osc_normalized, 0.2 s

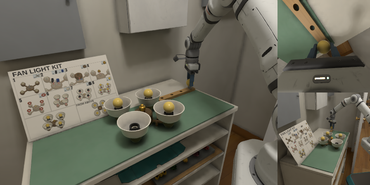R 427 -500 61, 0 0 -100, 50 -87 0, 43. Base. Camera 216 378 429, 49 -76 -43, -85 -52 -7

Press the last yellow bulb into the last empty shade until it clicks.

[0.008, 0.073, 0.175, 0.000, 0.000, 0.000, 0.40, 0.000, 0.000, 0.000]
